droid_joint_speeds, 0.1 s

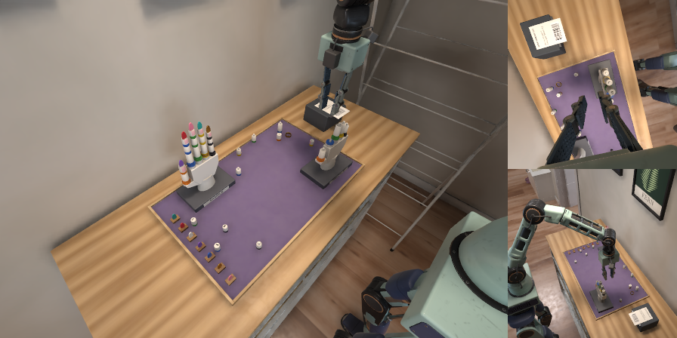R joints -6 27 -32 96 14 61 63, 499 -168 244, -1 -4 -100, -100 5 1, 28. Torso joints 441. Base. Camera 219 416 658, 47 -47 -75, -71 -71 0

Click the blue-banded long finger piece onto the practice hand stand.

[0.11, 0.60, 0.11, -0.60, 0.13, -0.01, 0.09, 0.79, 0.000, 0.000, 0.000, 0.00]
